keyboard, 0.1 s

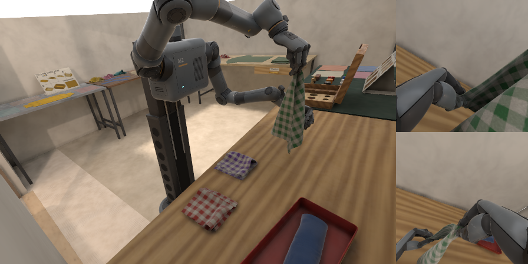R 336 175 730, 12 99 8, 55 0 -84, 0, tips 17 42 123, 24 53 126, 6 48 125, -13 48 121. L 399 403 746, -38 27 -89, -92 0 39, 0, tips 15 -41 124, 24 -52 125, 6 -52 125, -13 -48 121. Base. Camera 1379, -5 47 88, 99 11 0

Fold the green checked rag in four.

R> a3 f1 q1 L> d2 r3 w8 i1 e1
